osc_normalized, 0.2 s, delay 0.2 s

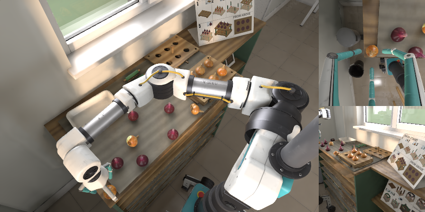R 430 268 96, 0 0 -100, -64 -77 0, 75, tips 0 -44 200, 38 22 200, -38 22 200. Base. Camera 136 308 969, 32 -46 -83, -83 -56 -1

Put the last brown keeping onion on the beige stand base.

[0.008, 0.002, -0.157, 0.000, 0.000, 0.000, 0.40, 0.000, 0.028, -0.009, -0.031, -0.013, -0.011, 0.033, -0.020, -0.008, 0.000, 0.000, 0.000]
